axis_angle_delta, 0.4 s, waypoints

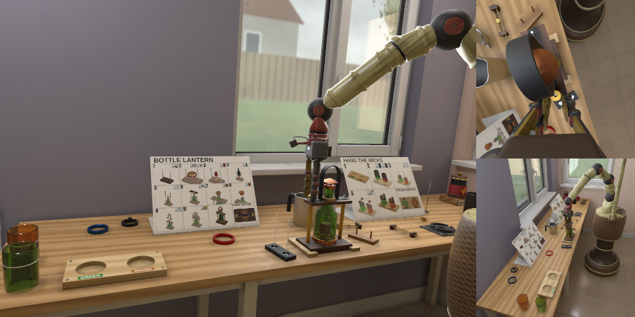R 413 479 203, 0 0 -100, -97 26 0, 23. Base. Camera -541 1095 486, 93 -33 -16, -33 -94 6

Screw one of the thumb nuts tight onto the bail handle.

position: 0.0 0.0 0.0; rotation: 0.00 0.00 1.00 40.0; gripper: 3.8
